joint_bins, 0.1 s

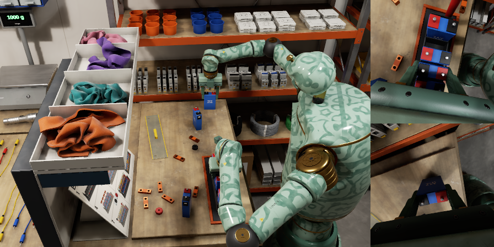R joints 118 58 -115 86 -110 98 -107, 536 -397 92, 0 0 -100, -98 -21 0, 58. L joints 72 54 -59 137 113 -101 37, 381 135 101, 12 -38 -92, -95 -30 0, 58. Torso joints 276. Base. Camera 265 1084 1077, 21 -76 -61, -97 -25 -2

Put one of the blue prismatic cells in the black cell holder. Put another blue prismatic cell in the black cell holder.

133 128 128 129 127 133 126 109 127 129 128 129 127 129 128 166 128 128 128 128
